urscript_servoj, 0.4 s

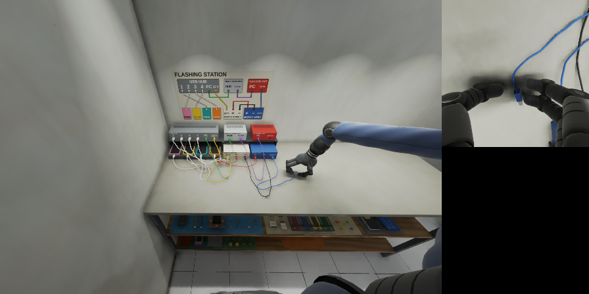R joints 92 74 -114 97 -58 6 49, 678 -578 13, 10 21 -97, 43 87 23, 36, tips 0 -33 159, 15 26 160, -15 26 160. Torso joints 755. Base. Camera 139 -23 760, 76 -11 -65, -15 -99 -1
servoj([1.5973, 1.2850, -1.9838, 1.6981, -1.0102, 0.1088, 0.8621])
rq_move(195)
set_thumb([0.000, -0.033, 0.159])
set_index([0.015, 0.026, 0.160])
set_middle([-0.015, 0.026, 0.160])
set_torso([0.755])
set_base([0.000, 0.000, 0.0000])

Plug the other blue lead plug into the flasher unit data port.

servoj([1.6142, 1.2423, -1.9920, 1.7051, -1.0920, 0.0366, 0.8966])
rq_move(200)
set_thumb([0.000, -0.028, 0.159])
set_base([0.000, 0.000, -0.0012])
